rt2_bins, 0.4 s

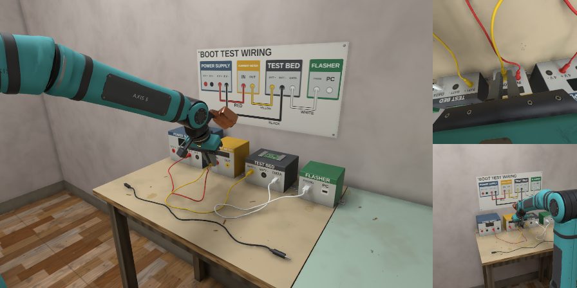R 717 -31 88, 48 5 -88, -8 100 1, 10. Camera 56 -534 439, 76 56 -33, 58 -81 -3

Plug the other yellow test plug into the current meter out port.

0 149 124 112 127 129 115 254
